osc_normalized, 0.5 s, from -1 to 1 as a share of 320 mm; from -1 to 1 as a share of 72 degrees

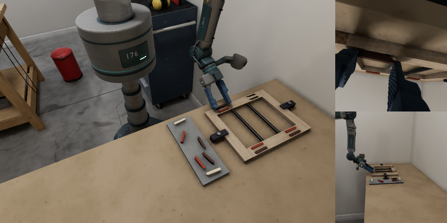R 549 218 44, 81 -6 -58, 15 98 11, 51. Base. Camera 892 -312 628, -57 37 -73, 58 81 -5

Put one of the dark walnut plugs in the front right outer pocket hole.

[0.000, 0.001, -0.005, -0.023, 0.004, 0.001, 0.06, 0.000, 0.000, 0.000]
